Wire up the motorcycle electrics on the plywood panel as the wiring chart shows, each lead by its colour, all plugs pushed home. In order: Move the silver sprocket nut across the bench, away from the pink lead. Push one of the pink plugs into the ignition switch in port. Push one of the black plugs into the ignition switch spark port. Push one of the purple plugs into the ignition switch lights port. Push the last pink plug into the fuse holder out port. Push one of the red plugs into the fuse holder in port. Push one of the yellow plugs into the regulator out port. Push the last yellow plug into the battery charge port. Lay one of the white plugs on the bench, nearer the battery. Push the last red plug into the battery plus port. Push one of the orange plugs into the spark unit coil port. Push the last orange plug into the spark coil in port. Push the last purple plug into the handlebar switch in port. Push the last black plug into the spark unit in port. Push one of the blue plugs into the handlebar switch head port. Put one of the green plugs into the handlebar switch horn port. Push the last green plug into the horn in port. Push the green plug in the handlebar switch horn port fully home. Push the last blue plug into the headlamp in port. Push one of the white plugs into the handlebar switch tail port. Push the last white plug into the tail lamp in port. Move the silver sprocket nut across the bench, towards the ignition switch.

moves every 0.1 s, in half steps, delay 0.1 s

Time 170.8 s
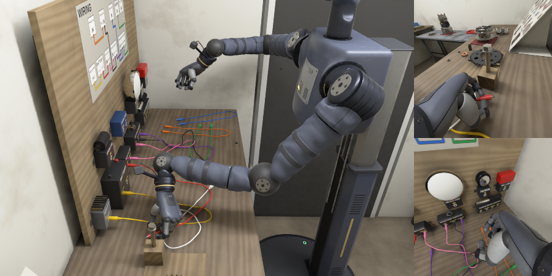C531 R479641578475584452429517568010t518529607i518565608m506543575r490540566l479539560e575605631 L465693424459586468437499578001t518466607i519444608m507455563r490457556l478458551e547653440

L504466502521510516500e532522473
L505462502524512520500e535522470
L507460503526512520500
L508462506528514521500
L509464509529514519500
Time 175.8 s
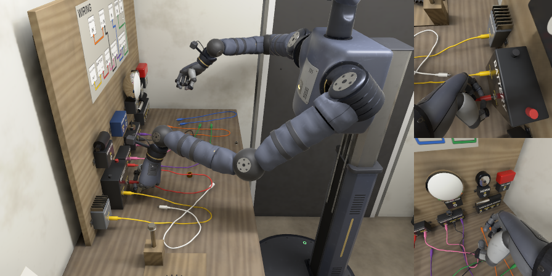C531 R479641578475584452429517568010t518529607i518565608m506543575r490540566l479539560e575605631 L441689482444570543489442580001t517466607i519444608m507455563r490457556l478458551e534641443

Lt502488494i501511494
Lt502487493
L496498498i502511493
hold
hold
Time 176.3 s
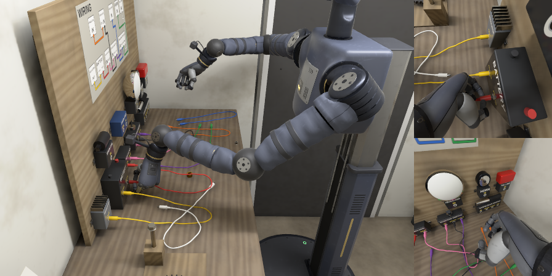C531 R479641578475584452429517568010t518529607i518565608m506543575r490540566l479539560e575605631 L440689482444570543489442580001t516465607i519445608m507455563r490457556l478458551e534641443

L496498498t504482490i504516490r500500501
L495496498t504479487i504518487
L490496498i504519487
L484496497r500500499
L479496497
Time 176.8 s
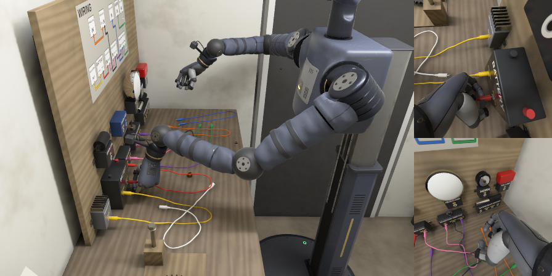C531 R480641578475584452429517568010t518529607i518565608m506543575r490540566l479539560e575605631 L440689482444571543489442580000t515465606i519444608m507455563r490457556l478458551e533640443

L477494498e484480502
L477496498e481478498
L475496497e484480502
L479494497e489484506
L480494495e491486505
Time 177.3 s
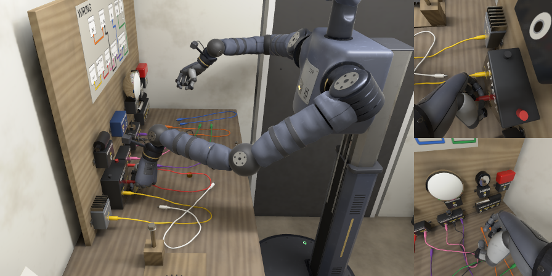C531 R480641578475584452429517568010t518529607i518565608m506543575r490540566l479539560e575605631 L438689482444571543488442580000t513464606i519444608m507455563r490457556l478458551e531637443

L485496495
L493498497
L499498497
L503500497
L505500498
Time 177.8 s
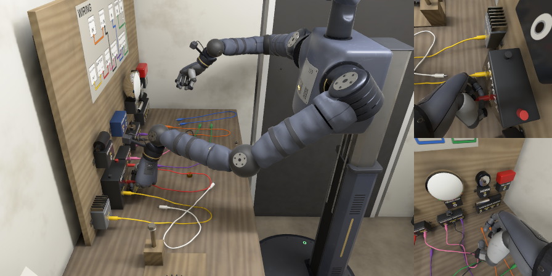C531 R479641578475584452429517568010t518529607i518565608m506543575r490540566l479539560e575605631 L438689482443570543489442580000t514464606i519444608m507455563r490457556l478458551e531638442

L505500498
L505500498
Lt505479487i504520486
hold
hold
R500502500502508501500 Lt505480488i504518487m500500501r500500501l500500501
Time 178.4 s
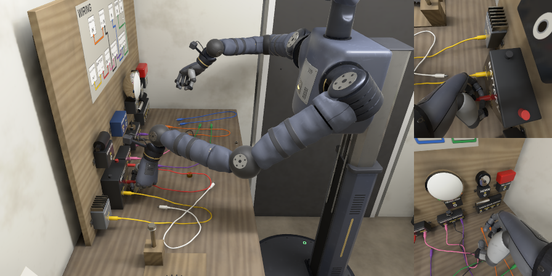C531 R479641578475584452429517568010t518529607i518565608m506543575r490540566l479539560e575605631 L438689482444570543489442580000t515465607i519445609m507455563r490457556l478458551e532638442

R497510503504518502500 Lt504490494i502507493m500501505r500501504l501501503
R491524505503528503500 Lt503501499i499495498m499502508r500502508l501502507
R484538506505534504500 L505498498t502507501i498490499m499500506r500501505l500501504
R481550509506536505500 Lt502508502i498490500m500500506
R476558509507538503500 L503500497t501506501m500500505r500500502l500500502
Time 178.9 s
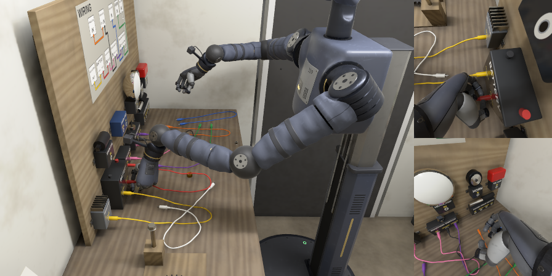C531 R476648580463585462445513583010t518529607i518565608m506543575r490540566l479539560e570615626 L439688482444570543489442581007t517469607i518438607m506456570r490459562l478460556e532639441

R475564513507538503500 L509494495t500501499m500500502
R475566513507538503500 L519486491m500500501r500500502
R475568511505538502500 L535478485t500499499r500500502l500500501
R476570509506538501500e465550451 L549472483497504501500r500501501
R478574510508536501500e464546449 L559468476493514501500r500501501
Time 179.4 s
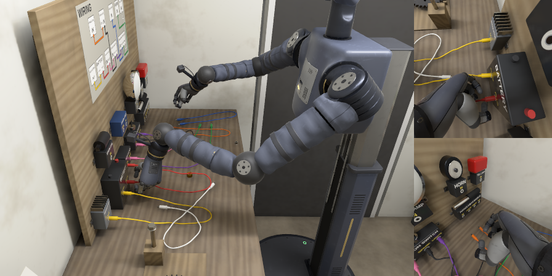C531 R468666584451585483478507597010t518529607i518565608m506543575r490540566l479539560e561631614 L445685479444570543489442581012t517472606i518434607m506457574r490459565l478460559e536643434

R478574510508536501500e467544446 L561468471487526499500i500501500l501501501
R483568508506532501500 L558468463485532500500
R488556503506526501500 L550466457484534502500e519496423
R495542502504518500500 L544462450484532502500i500501500
R498528499503512499500 L541460442484532502500
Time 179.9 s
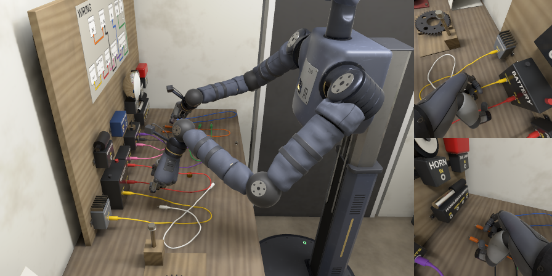C531 R463684586448586503506501600010t518529607i518565608m506543575r490540566l479539560e555641601 L460676470454576547511453588011t518472606i518434608m506457574r490460566l479461560e543645415

R500516500 L539460437484534502500
R501504498500502500500 L536458430485532504500
L534454423486532507500e535464408
L532452418487530505500e541454404
L530450415489528506500e547450409
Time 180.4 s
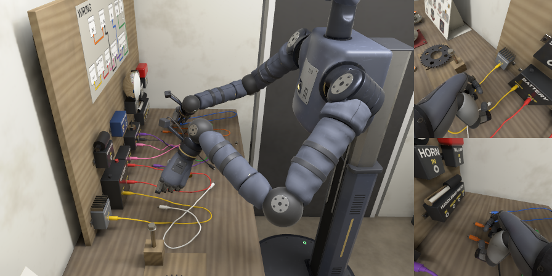C531 R463687586449586505511500599010t518529607i518565608m506543575r490540566l479539560e554642599 L472664451465581547539467586011t518471606i518435608m506457574r490460566l479461560e553637391

L528452414489526506500e554448414
L526454413490524507500e558444419
L523452414493522506500e560436426
L521452413494518504500
L521454413494516504500
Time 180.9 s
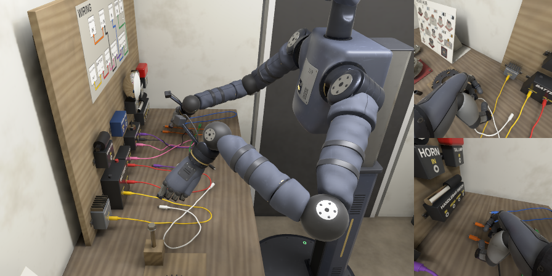C531 R463687586449586505511500599010t518529607i518565608m506543575r490540566l479539560e554642599 L479651427471584547560478577011t518471606i518435608m506457574r490460566l479461560e569620369

L516460424496514505500
L512468440496510505500
L509476456
L505484469499504502500
L503492484
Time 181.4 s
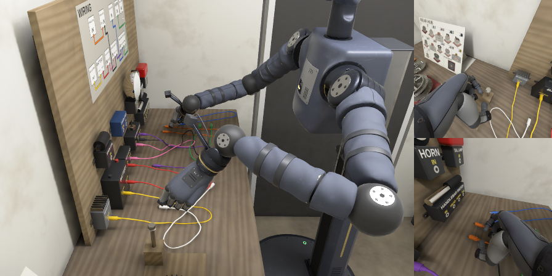C531 R463687586449586505511500599010t518529607i518565608m506543575r490540566l479539560e554642599 L483642410473584546567483572011t518471606i518435608m506457574r490460566l479461560e581606361

hold
hold
hold
hold
R490506508
R477514516500502500500
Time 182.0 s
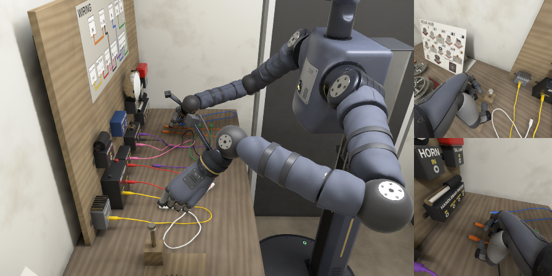C531 R462687587449586506511500599010t518529607i518565608m506543575r490540566l479539560e554642599 L484641408473584546568483571011t518471606i518435608m506457574r490460566l479461560e582605360

R473532516
R477548512
R490544508
R498532504
R502524501
